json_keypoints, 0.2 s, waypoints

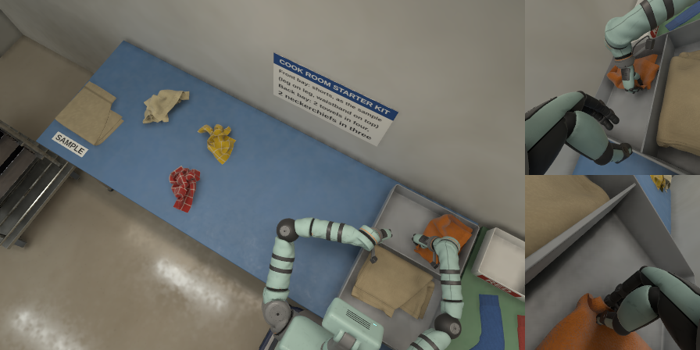R 700 -165 23, 10 -21 -97, 17 97 -19, 0, tips 13 25 104, 18 38 104, 3 37 105. L 577 15 204, 0 0 -100, -82 57 0, 31, tips 13 -17 104, 17 -61 105, 3 -61 105. Base. Camera 120 240 1707, 28 20 -94, 52 -86 -2
{"right": {"points": [687.4, -140.5, 139.5, 698.2, -175.0, 24.6, 701.7, -155.3, 20.8], "thumb": [12.7, 24.7, 104.2], "index": [17.9, 38.0, 104.1], "middle": [3.3, 37.4, 104.9]}, "left": {"points": [576.3, 15.4, 323.5, 555.8, 30.0, 203.4, 597.8, 0.5, 203.6], "thumb": [12.7, -17.1, 104.1], "index": [17.4, -60.7, 104.8], "middle": [3.3, -61.3, 105.1]}, "base": [0.0, 0.0, 0.000]}

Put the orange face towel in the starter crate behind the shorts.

{"right": {"points": [688.2, -142.5, 140.0, 698.2, -176.0, 24.8, 701.6, -156.7, 21.1], "thumb": [17.5, 60.6, 86.2], "index": [13.6, 16.2, 89.8], "middle": [5.1, 26.1, 97.6]}, "left": {"points": [577.0, 14.9, 323.2, 556.2, 29.7, 203.1, 598.5, 0.0, 203.3], "thumb": [12.8, -16.9, 104.0], "index": [17.3, -60.6, 104.9]}, "base": [0.0, -0.2, 0.000]}
